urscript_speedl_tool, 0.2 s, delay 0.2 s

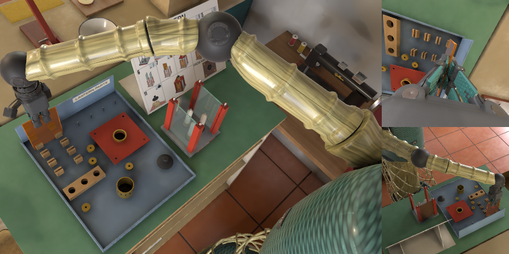R -305 904 531, 0 100 1, -68 -1 73, 3. Base. Camera 1056, 14 85 51, 99 -17 0

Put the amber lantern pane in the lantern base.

speedl(in_tool([-0.002, -0.003, -0.098, 0.00, 0.00, 0.00]), a=5)
rq_move(255)
set_base([0.000, 0.000, 0.00])
